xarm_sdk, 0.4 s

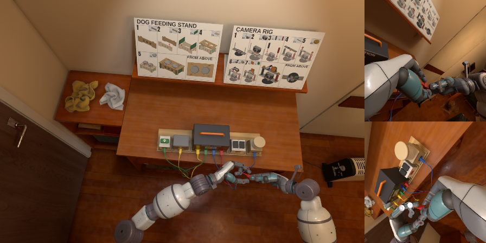R 924 1 962, -27 95 -18, 35 -8 -93, 0, tips 21 45 153, 24 70 154, 9 55 79. L 921 35 966, 8 -97 -23, -100 -7 -3, 13, tips 22 -35 153, 23 -81 155, 8 -54 93. Base. Camera 618 284 2181, 36 13 -93, 35 -94 1
right.set_servo_cartesian([924.3, 1.1, 962.4, -101.2, -18.0, 19.2])
right.set_gripper_position(0)
right.move_thumb(21.3, 44.8, 152.6)
right.move_index(24.4, 70.3, 154.4)
right.move_middle(8.7, 54.9, 79.1)
left.set_servo_cartesian([921.0, 35.3, 965.6, -171.5, -76.4, -94.1])
left.set_gripper_position(91)
left.move_thumb(22.0, -34.7, 153.3)
left.move_index(23.0, -81.3, 154.7)
left.move_middle(7.8, -54.2, 93.5)
base.move(0.0, 0.0, 0.0)

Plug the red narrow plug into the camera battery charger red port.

right.set_servo_cartesian([924.2, 0.8, 962.7, -101.2, -18.0, 19.2])
right.move_thumb(23.3, 60.7, 147.3)
right.move_index(27.2, 54.5, 148.3)
right.move_middle(8.7, 54.9, 78.9)
left.set_servo_cartesian([924.2, 52.2, 961.4, -102.8, -76.6, -166.6])
left.set_gripper_position(90)
left.move_thumb(22.0, -34.2, 153.6)
left.move_index(22.8, -81.7, 154.7)
left.move_middle(8.3, -54.2, 92.9)
base.move(0.1, 0.0, 0.0)
